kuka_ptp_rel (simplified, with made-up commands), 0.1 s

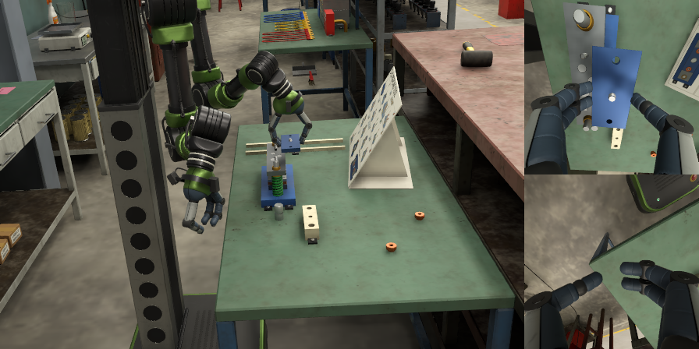R joints 70 -6 128 -27 -91 -143, 159 -575 152, 0 0 -100, 42 91 0, 22, tips 0 -20 130, 12 19 130, -12 19 130. L joints -54 2 120 -31 -94 -137, 365 -71 157, 0 -1 -100, 100 -1 0, 50, tips 0 34 144, 12 -33 146, -12 -33 146. Torso joints 714. Base. Camera 347 -1766 822, -4 91 -41, 100 1 -6

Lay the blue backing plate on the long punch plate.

R: GRIP(22.0)
L: PTP_REL {A1 -1.51, A2 -0.67, A3 0.64, A4 -0.70, A5 -1.08, A6 1.10}
L: GRIP(34.9)
